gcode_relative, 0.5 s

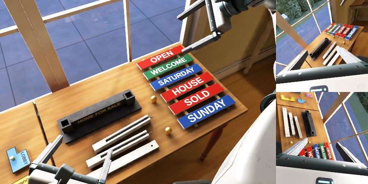R 477 -276 435, 63 23 -74, 66 -66 36, 128. L 437 249 392, 49 -68 -55, -86 -46 -19, 128. Base. Camera 163 333 951, 41 -45 -79, -76 -65 -2

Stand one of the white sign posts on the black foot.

T1 G91 G1 X0.2 Y2.2 Z0.4
T2 G91 G1 X0.2 Y2.1 Z-0.5
M100 (base) -4.2 -12.9 2.0
